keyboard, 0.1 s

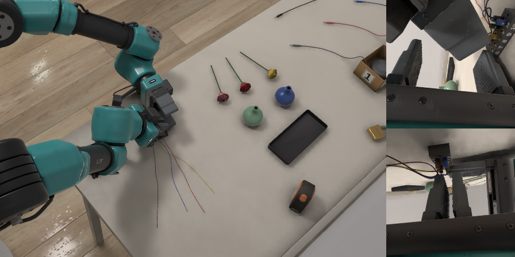R 27 1035 595, 57 71 41, -58 0 81, 9. L 50 1023 619, 53 6 -84, 1 100 8, 71. Camera 1860, 10 86 50, 99 -11 0

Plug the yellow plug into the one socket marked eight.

R> r3 s1 L> r3 z2
